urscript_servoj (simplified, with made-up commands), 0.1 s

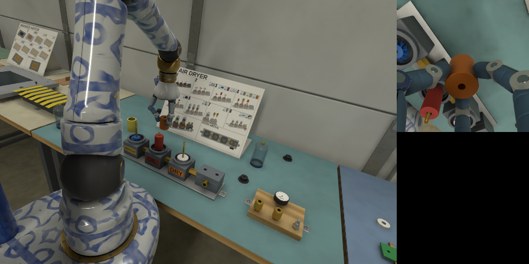R joints -36 16 -23 107 8 57 70, 459 121 140, 1 1 -100, 50 -87 -1, 29, tips 0 -23 146, 19 10 146, -20 11 146. Torso joints 508. Base. Camera -152 -301 510, 80 36 -48, 47 -87 13
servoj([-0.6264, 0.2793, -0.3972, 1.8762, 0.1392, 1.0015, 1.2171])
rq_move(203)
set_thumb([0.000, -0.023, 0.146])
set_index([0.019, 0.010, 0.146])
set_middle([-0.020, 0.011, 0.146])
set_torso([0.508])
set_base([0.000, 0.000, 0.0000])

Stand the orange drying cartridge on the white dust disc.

servoj([-0.5968, 0.1563, -0.4302, 1.9575, 0.0812, 1.0448, 1.1788])
rq_move(230)
set_thumb([0.000, -0.014, 0.142])
set_index([0.006, 0.003, 0.140])
set_middle([-0.006, 0.003, 0.140])
